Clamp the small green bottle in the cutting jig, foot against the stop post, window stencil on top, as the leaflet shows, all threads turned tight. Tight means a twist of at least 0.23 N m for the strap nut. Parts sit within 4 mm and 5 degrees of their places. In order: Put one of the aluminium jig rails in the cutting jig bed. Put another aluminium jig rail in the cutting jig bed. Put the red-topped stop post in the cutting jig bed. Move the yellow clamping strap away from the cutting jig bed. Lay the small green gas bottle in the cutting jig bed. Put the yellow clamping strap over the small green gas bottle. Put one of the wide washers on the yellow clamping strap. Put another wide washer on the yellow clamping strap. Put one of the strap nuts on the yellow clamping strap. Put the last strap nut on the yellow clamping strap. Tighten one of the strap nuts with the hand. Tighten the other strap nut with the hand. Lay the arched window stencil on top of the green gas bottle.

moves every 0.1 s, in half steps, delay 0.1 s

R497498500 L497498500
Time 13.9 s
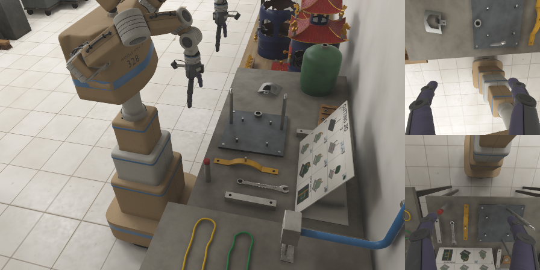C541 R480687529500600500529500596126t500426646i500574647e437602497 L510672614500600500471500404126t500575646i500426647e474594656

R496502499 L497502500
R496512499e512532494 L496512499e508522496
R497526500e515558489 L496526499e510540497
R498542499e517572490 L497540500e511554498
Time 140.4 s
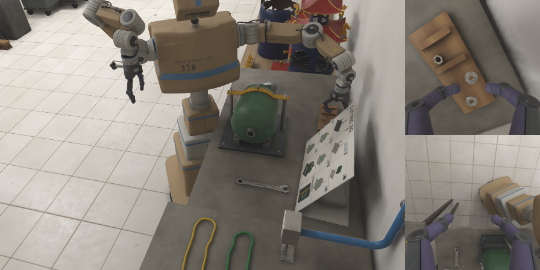C541 R421686533499600503525497597070t500456646i500543647e388616575 L646758574500600500571500429040t500529630i500472630e615670615

hold
L495522504
L493544503
L493548503
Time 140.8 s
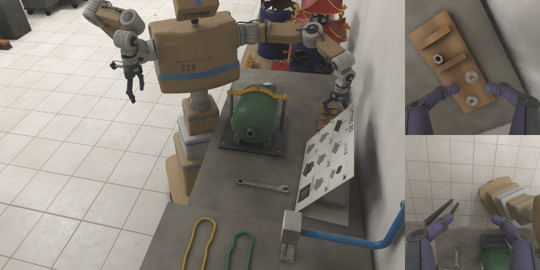C541 R421686533499600503525497597070t500456646i500543647e388616575 L646760574500600500571500429040t500528630i500472630e615671615

L496532502
L496514502
hold
hold
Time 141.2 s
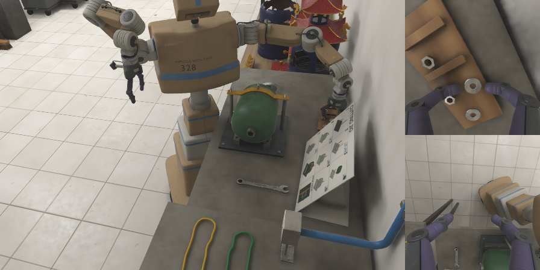C541 R421686533499600503525497597070t500456646i500543647e388616575 L646768574500600500571500429040t500528630i500472630e615675614

hold
Lt500495500i500504501
hold
Li500504501
Lt500498501i500504501
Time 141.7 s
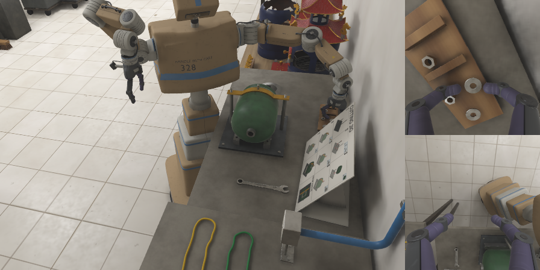C541 R421686533499600503525497597070t500456646i500543647e388616575 L646768574500600500571500429034t500525630i500475630e615675614

Lt500498501i500504501
Li500504501
Lt500497500i500505500
Lt500497500i500505500
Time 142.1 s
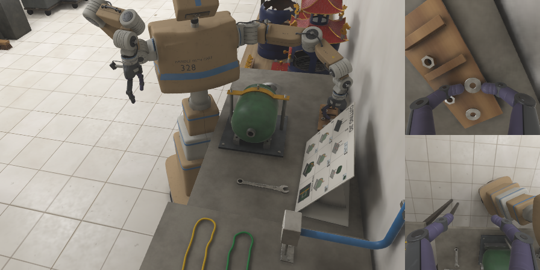C541 R421686533499600503525497597070t500456646i500543647e388616575 L646767574500600500571500429027t500522630i500479630e615675614

Lt500497500i500505500
Lt500501500i500500501
Lt500499499i500503499
Lt500498499i500505498
L499494502t500498499i500504498
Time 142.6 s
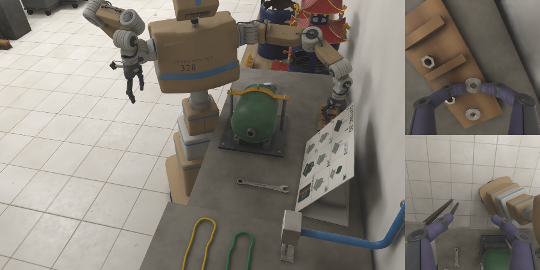C541 R421686533499600503525497597070t500456646i500543647e388616575 L646768574500600500571500429023t500521630i500482630e615675614

L499488502t500496499i500505498
L496470502
L496446502
L496446502i500505498
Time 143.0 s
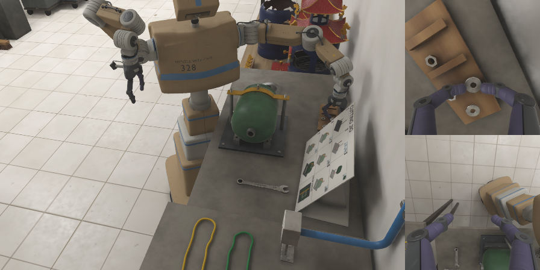C541 R421686533499600503525497597070t500456646i500543647e388616575 L646764574500600500571500429022t500521630i500483630e615674615

L496470502
hold
hold
hold
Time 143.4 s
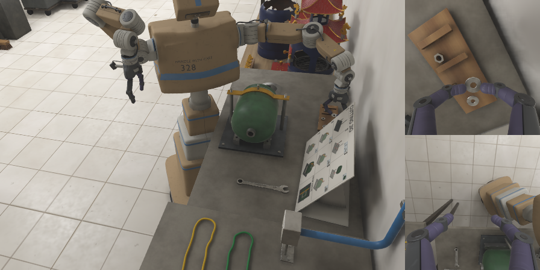C541 R421686533499600503525497597070t500456646i500543647e388616575 L646759574500600500571500429022t500521630i500483630e615670616

L462466478492516501500
L425436454483532503500
L404418445479540502500
L406418449480540501500
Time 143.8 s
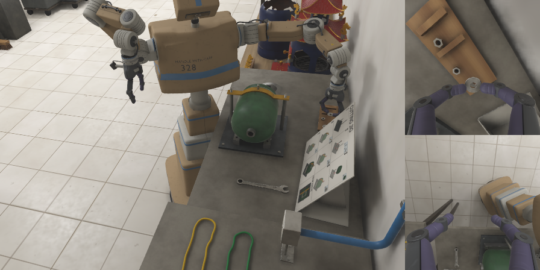C541 R421686533499600503525497597070t500456646i500543647e388616575 L636751568499600493560495420022t500521630i500483630e616667620

L405414451483540500500
L406412456486538500500
L407408459486538500500e486454495
L408406464487538498500e480442491
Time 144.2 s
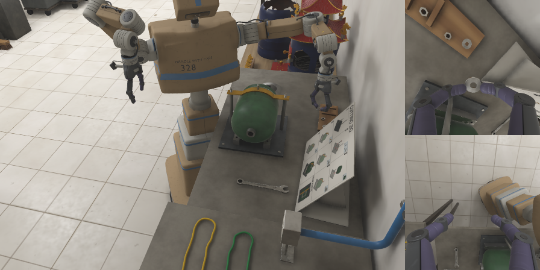C541 R421686533499600503525497597070t500456646i500543647e388616575 L617734557496598481535483408022t500521630i500483630e616661623

L406402473491540496500e472432488
L406402481495540494500e464426482
L405404492501540491500e452418478
L405412509510542490500e438412474
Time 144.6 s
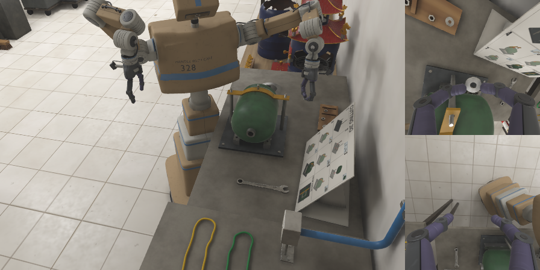C541 R421686533499600503525497597070t500456646i500543647e388617576 L598714552494597476508477403022t500521630i500483630e611647622

L405444541526546487500e425416464
L414480564540546484500e418428457
L446498550531530490500e441456466
L479500522514510498500
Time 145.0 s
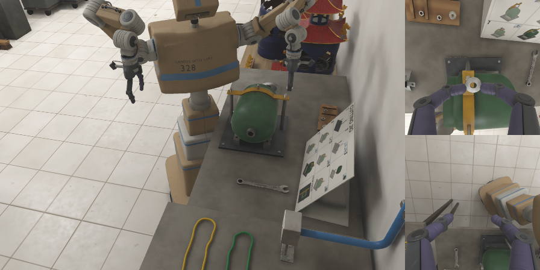C541 R421686533499600503525497597070t500456646i500543647e388617575 L580705561500600497475497403022t500521630i500483630e597630616

hold
hold
L500498503502500501500
L499498502
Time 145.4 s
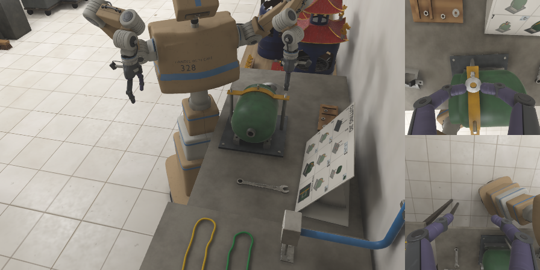C541 R421686533499600503525497597070t500456646i500543647e388617575 L580705562500600500474500403022t500521630i500483630e594628615

L499512502
L500536503
L500546503
L500538503
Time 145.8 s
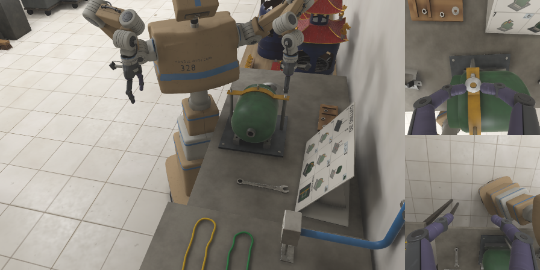C541 R421686533499600503525497597070t500456646i500543647e388617576 L580710562500600500474500403022t500521630i500483630e595630614

L498522503
hold
hold
hold
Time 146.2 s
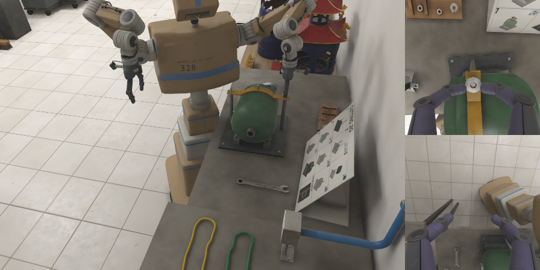C541 R421686533499600503525497597070t500456646i500543647e388617576 L579715562500600500474500403022t500521630i500483630e597633613

hold
hold
L500498503
L502498504
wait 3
L497500500
L497502500
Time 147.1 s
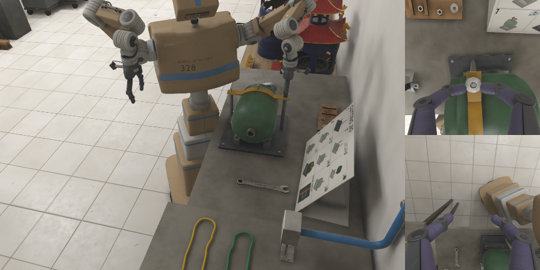C541 R421686533499600503525497597070t500456646i500543647e388617576 L580715562500600500474500403022t500521630i500483630e598633613

L497504500
L499504502
hold
hold
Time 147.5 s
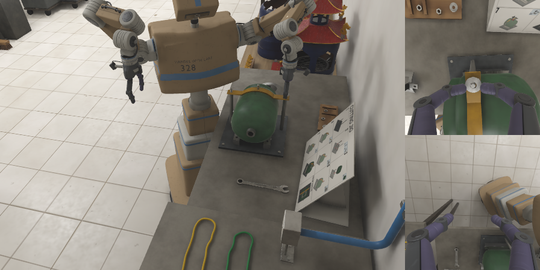C541 R421686533499600503525497597070t500456646i500543647e388617576 L580716562500600500474500403022t500521630i500483630e598633612

hold
L499506504
L499512504
L498514503
L498510503
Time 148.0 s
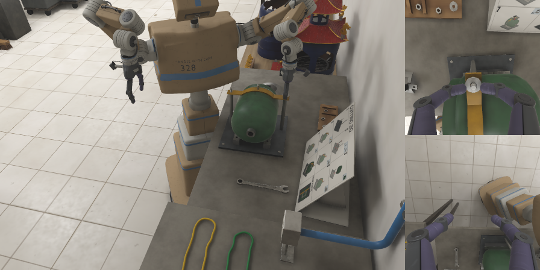C541 R421686533499600503525497597070t500456646i500543647e388617576 L580717562500600500474500403022t500521630i500483630e598634612

hold
hold
hold
Lt500498499i500502500
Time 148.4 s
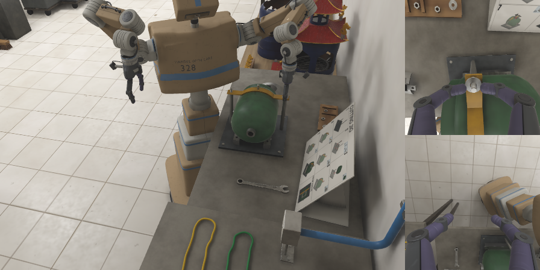C541 R421686533499600503525497597070t500456646i500543647e388617576 L579719562500600500474500403022t500521630i500483630e599635612

Lt500500499i500501500
Lt500502500i500498500
Lt500505500i500495500
L499494502t500506500i500492500
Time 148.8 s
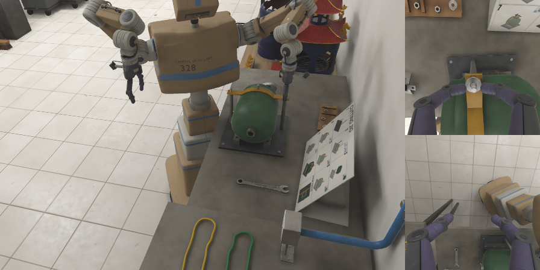C541 R421686533499600503525497597070t500456646i500543647e388617576 L579719562500600500474500403023t500522630i500482630e599635612

L499488502t500504500
L499474502
L499458502i500498500
L499444502
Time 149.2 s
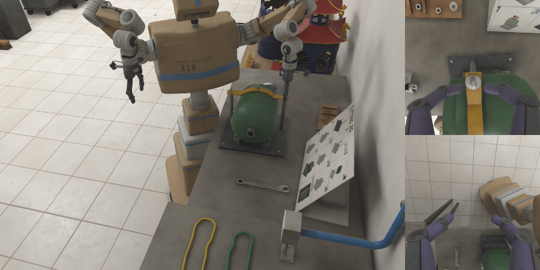C541 R421686533499600503525497597070t500456646i500543647e388617576 L579716562500600500474500403035t500527630i500475631e598634613

L498442503
L498460503e482478505
hold
hold
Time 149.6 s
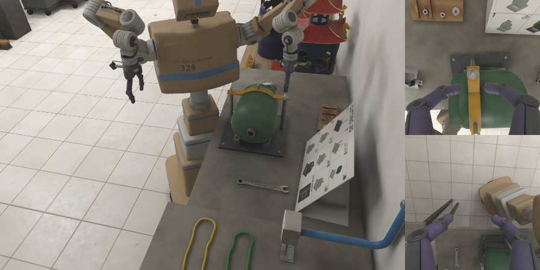C541 R421686533499600503525497597070t500456646i500543647e388617575 L579706562500600500474500403036t500527630i500474631e595629615

hold
hold
L542498485474488509500t500502500i500498500
L583504468454474517500
L601536471461466517500
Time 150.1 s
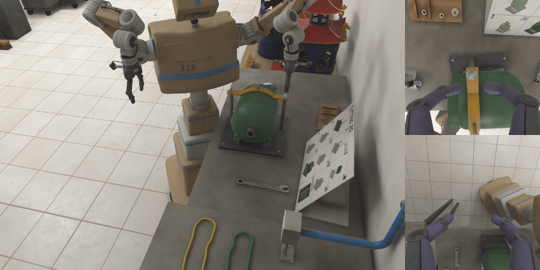C541 R421686532499600503525497597070t500456646i500543647e388617575 L582706560498600494477493403037t500527630i500474631e598631618

L597572477481462513500e558582521
L588594486499460509500e541576494
L586602499508460506500e527568480
L584600513514460500500e517560473
